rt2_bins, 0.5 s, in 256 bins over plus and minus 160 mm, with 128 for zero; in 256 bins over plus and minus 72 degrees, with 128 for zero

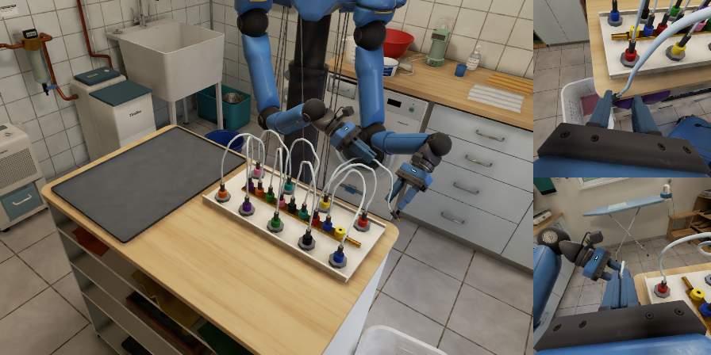R 533 250 189, 39 84 -38, 91 -42 0, 5. L 567 354 60, 57 -47 -67, -70 -70 -10, 36. Base. Camera 1554 90 820, -79 -12 -60, -18 98 5

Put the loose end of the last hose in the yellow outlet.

0 128 128 128 128 128 128 238 124 121 125 134 122 161 158 128 128 128
